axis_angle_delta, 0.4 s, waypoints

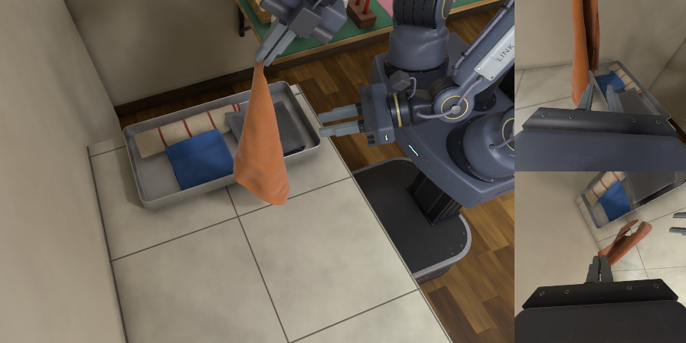R 551 15 444, 52 -13 -85, -77 36 -53, 2. L 432 37 246, 87 -37 -34, -39 -92 0, 24. Base. Camera 730 455 874, -18 -50 -85, -93 36 -1

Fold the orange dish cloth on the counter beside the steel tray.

right gripper: 0.0
left position: 3.7 -1.5 -1.0
